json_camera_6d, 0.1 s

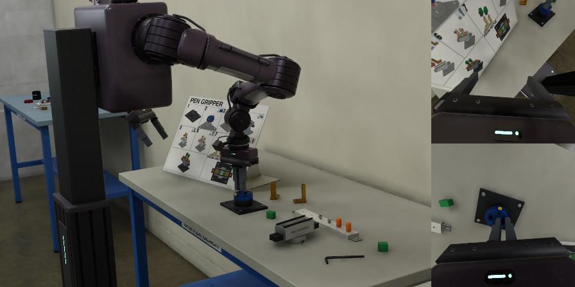R 75 130 1949, 5 98 22, -77 -10 63, 8. L -205 -16 2230, 57 82 -4, -38 22 -90, 110. Base. Camera 621, -5 -97 -22
{"right": {"position": [0.075, 0.130, 1.949], "rotation": [-0.638, 0.197, -0.744, -0.768, -0.101, 0.632], "gripper": 0.008}, "left": {"position": [-0.205, -0.016, 2.230], "rotation": [0.729, -0.531, -0.431, -0.375, 0.217, -0.901], "gripper": 0.110}, "base": [0.000, 0.000, 0.000]}

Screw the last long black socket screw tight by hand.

{"right": {"position": [0.075, 0.130, 1.949], "rotation": [-0.763, 0.175, -0.622, -0.644, -0.134, 0.753], "gripper": 0.023}, "left": {"position": [-0.205, -0.016, 2.230], "rotation": [0.729, -0.531, -0.432, -0.375, 0.217, -0.901], "gripper": 0.110}, "base": [0.000, 0.000, 0.000]}
